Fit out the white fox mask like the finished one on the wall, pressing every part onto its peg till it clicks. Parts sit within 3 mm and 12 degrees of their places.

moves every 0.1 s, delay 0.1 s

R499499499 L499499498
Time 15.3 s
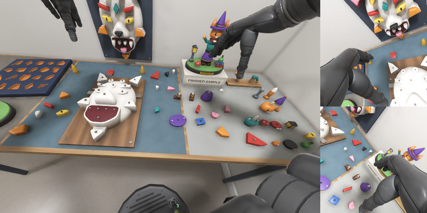C550 R548540328500600500465500594096t515488623i521606624m504606625r487607622l472604602e620534286 L439530345500600500535500406096t515512623i521394624m504394625r487393622l472396602e404518266

R500496498 L500496498
R500489497501500500500e498497503 L500488497501500500500e504501504
R500481496e497492505 L500479497e508499506
R500474496e496486506 L500473496e511493505
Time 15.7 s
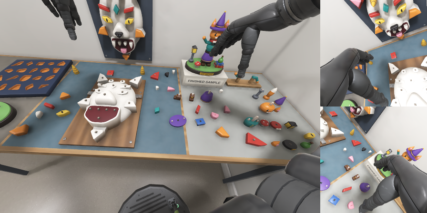C550 R548539329500600501465499594096t515488623i521606624m504606625r487607622l472604602e619535286 L438528345500600500535500406096t515512623i521394624m504394625r487393622l472396602e404519267

R500473497e496482504 L500473497e512487502
R499476498e497483503 L500477498e510487501
R499479500e498483501 L499480499e509487500
R499480500e498484501 L499481500e508487500
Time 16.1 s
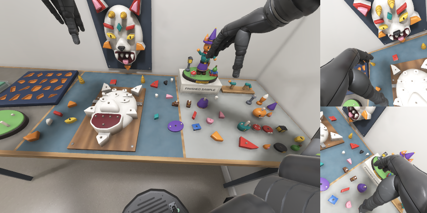C547 R546539333500600501465499594096t515488623i521606624m504606625r487607622l472604602e616539294 L436529350500600500535501406096t515512623i521394624m504394625r487393622l472396602e406525274

R499480499e498484501 L499481499e508486500
R499479499e498483500 L499479499e507484500
R499477499e498481500 L499477499e508483499
R499478499e497481501 L499479499e509483500
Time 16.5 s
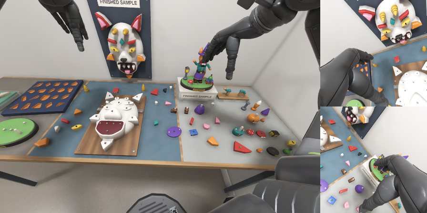C545 R544541339500600501465499594096t515488623i521606624m504606625r487607622l472604602e613542299 L434530355500600501535501406096t515512623i521394624m504394625r487393622l472396602e407529278

R499478500e497483502 L499479499e510485501
R499480500e496485503 L498481500e509486501
R499482500500500500500e496488504 L499483500e510489503
R499487499e498490502 L499488500500500500500e507493502
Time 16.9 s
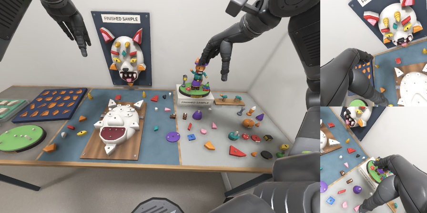C543 R542542343500600501465499594096t515488623i521606624m504606625r487607622l472604602e610544304 L433532359500600500535500406096t515512623i521394624m504394625r487393622l472396602e409532281

R498493499e498496502 L499494500e506499504
Le505503504
R499500499
R500498499500500500500 L499498498500500500500
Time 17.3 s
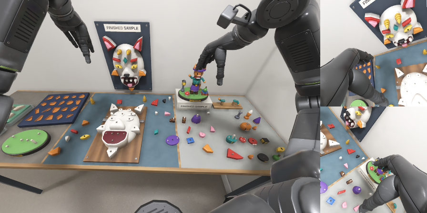C542 R541546345500600500465500594096t515488623i521606624m504606625r487607622l472604602e608547307 L432536361500600500535500406096t515512623i521394624m504394625r487393622l472396602e411537284

hold
hold
Rm500499500
Ri498500500m500485500r500492501l500499501
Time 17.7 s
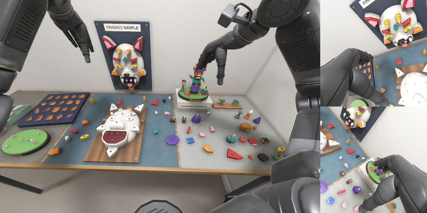C543 R542546345500600500465500594096t515488623i521606624m504606625r487607622l472604602e608547307 L432536361500600500535500406096t515512623i521394624m504394625r487393622l472396602e411537284

Ri496500500m500453485r500462496l502480507
Ri495500500m501445465r502437471l505448498
Rm502457453r502446450l507437471
Ri498500500m502482464r502473451l505458452
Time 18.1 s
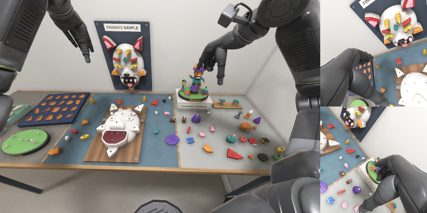C543 R542546345500600500465500594077t515488623i517605624m505554602r488554607l475566607e608547307 L432536361500600500535500406096t515512623i521394624m504394625r487393622l472396602e411537284

Rr501495472
Rm501499494l500500482
hold
Rr500500499l501500498 Lm500501500
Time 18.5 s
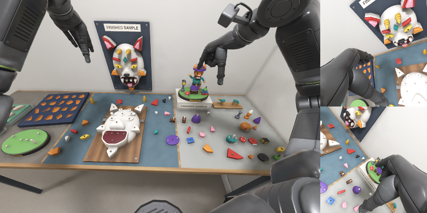C543 R542546345500600500465500594072t515488623i516605624m506544575r490540567l478538561e608547307 L432536361500600500535500406096t515512623i521394624m504394625r487393622l472396602e411537284

Li498500500m500515500r500508501l500501501
Li496500500m500547485r500538496l502520507
Li495500500m501555465r502563471l505552498
Lm502542453r502554450l507563471
Li498500500m502518464r502527451l505542452
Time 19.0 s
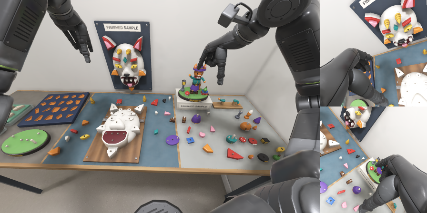C543 R542546345500600500465500594072t515488623i516605624m506544574r490540567l479539560e608547307 L432536361500600500535500406081t515512623i517394624m504438611r487433616l474419609e411537284

Lr501505472
Lm501502494l501500484
Ll501500498
R505502497t500505501i500495501 L496501493t500495501i500505501m500500499r500500499l500500497e492501497
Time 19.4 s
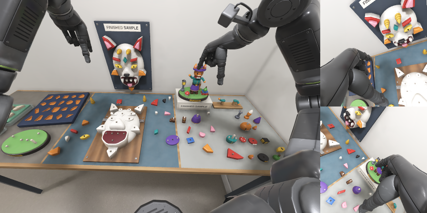C543 R542546345500600500465500594072t515488623i516605624m506544574r490540567l479539560e608547307 L432536361500600500535500406072t515512623i516395624m506456575r490460568l479461562e411537284

R516509494500501499500t500511501i500489501 L491505482t500489501i500511501r500500499e476502489
R528517491500502499500t500512501i500489501 L484510470t500488501i500511501
R537523488500503498500t500513500i500488500 L481513461t500487500i500512500e454503472
R545528487501505498500t500512500i500487500 L477517455t500488500i500513500e447498462
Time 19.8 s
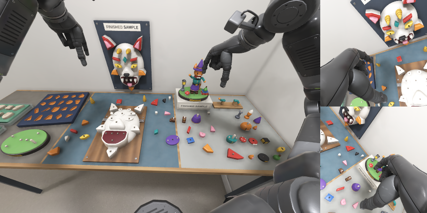C543 R547549343501600500466500594057t515498624i516595625m506544574r490540567l479539560e614549300 L429538355500600500535500406057t515502624i516405625m506456574r490460566l478461560e403538280

R551532486501506497500t500513500i500487500 L473519449t500487500i500513500e445495452
R556535485501506497500t500514500i500487500 L471522444t500486500i500513500e448501447
R557536484501506497500t500512500i500488500 L471523442t500494500i500505500e454507447
R559537484501506497500t500510500i500490500 L470523441t501480497i501520497m500500498r500500498l501499498
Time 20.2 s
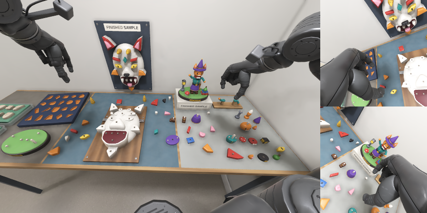C542 R567562339504600501473500596034t515513624i516580625m506544574r490540567l479539560e628549273 L419546337499600501535501406034t515487624i516420625m506456574r490460566l478461559e383538263

R558537485501506496500t500507500i500496500 L470523442t500499500i500503500m500500501r500500499l501500500
R558537486501507496500t500502500i500497500e498499437 L469523443t499499500m500500501
R558537486501507497500t500502500i499498500e494502446 L469524443t499505501i499493501m500500501r500500501l500500501
R558537486501507497500t501509498i501489498m500500499r500500498l500501499e492503454 L469523443
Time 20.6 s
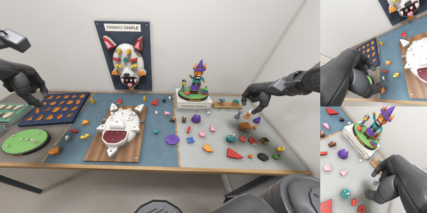C542 R591577333509600501481500598020t515523624i516571625m507544574r490540567l479539560e630547244 L408555314500600501535501406022t515479624i516429625m506456574r490460565l479461559e368545241

R559538486500507496500t500501500i500499500m499500500r500500499e492504461 L469523442
R558537486500506496500t500509498i501492498m500500499l500500499e492505469 L469523443
R557537487500506496500t499497501i499505501m500500501r500500501l500500501e493506475 L469524444
R558537487500506496500e494506481 L470524445
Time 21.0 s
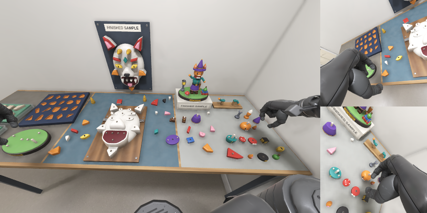C542 R615593328513599501490500599013t515527624i516565625m506544574r490540565l479539559e628549228 L396565291500600501535501406024t515480624i515426625m506456574r490460566l479461559e363551211

R557537488500507496500e495508485 L470523445
R554536488500506497500 L472522448
R549534490500505497500 L474520453
R540532492500503498500 L477516460
